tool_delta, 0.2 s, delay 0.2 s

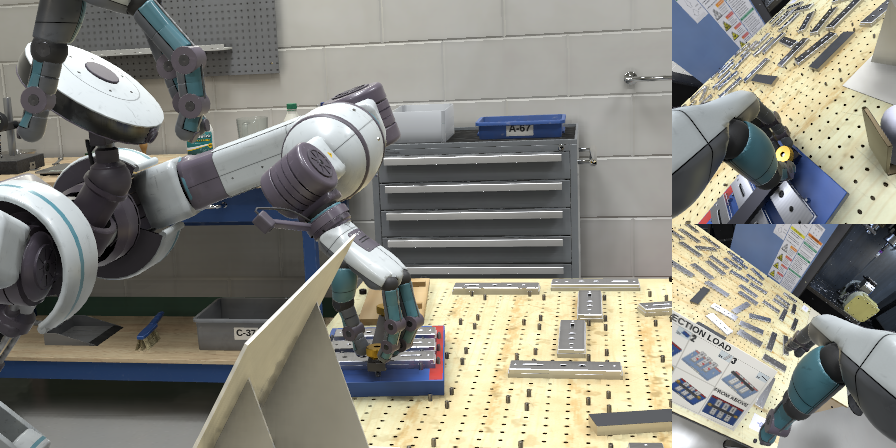R -191 77 904, 0 100 0, 98 0 -22, 119, tips 21 -14 152, 30 130 154, 6 130 155. L 28 452 1440, 1 100 2, -87 0 49, 20, tips 22 -38 152, 34 -78 154, 9 -79 154. Camera 521, -1 19 98, 100 6 0

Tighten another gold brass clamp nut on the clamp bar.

R499500500500500500500t500500500i500500500m500500500 L500501499501501580485t502481494i498510497m499511496
